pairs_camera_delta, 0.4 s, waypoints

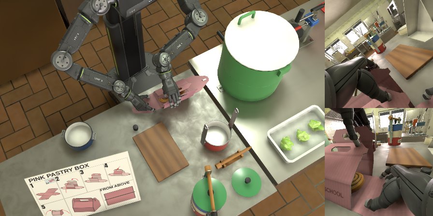R -58 -24 1817, 65 4 76, 43 80 -41, 44, tips 18 2 104, 12 81 104, 5 37 62, -8 34 55, -17 33 50. L 30 -38 1693, 2 66 75, -43 -67 60, 70, tips 13 -2 105, 18 -84 106, 4 -86 105, -10 -85 102, -24 -85 87. Base. Camera 1628, -1 -44 -90

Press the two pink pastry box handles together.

R: position x=+1 y=+1 z=+2 rotation rx=-0.2 ry=+0.2 rz=+0.1 grip=-15 thumb thumb_x=-5 thumb_y=+4 thumb_z=+0 index index_x=-1 index_y=-2 index_z=+1 middle middle_x=+0 middle_y=+0 middle_z=+0 ring ring_x=+0 ring_y=+0 ring_z=+0 little little_x=+0 little_y=-1 little_z=+1 | L: position x=-17 y=-29 z=+9 rotation rx=+3.1 ry=-2.6 rz=+2.2 grip=-10 thumb thumb_x=+0 thumb_y=-3 thumb_z=+0 index index_x=+0 index_y=+7 index_z=+0 middle middle_x=+0 middle_y=+7 middle_z=+0 ring ring_x=+0 ring_y=+8 ring_z=+0 little little_x=+0 little_y=+2 little_z=+1 | base forward=+0 left=+0 turn_left=+0.0
